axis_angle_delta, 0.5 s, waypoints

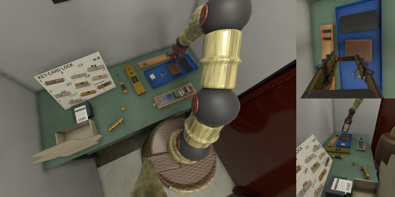R 659 -143 138, 34 -7 -94, -92 -25 -32, 49. Base. Camera 30 170 938, 38 -6 -92, -17 -99 -1

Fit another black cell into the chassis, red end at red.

position: -19.2 -0.6 -0.1; rotation: 0.18 0.98 0.02 13.9; gripper: 4.5
base: 0.0 0.0 0.0
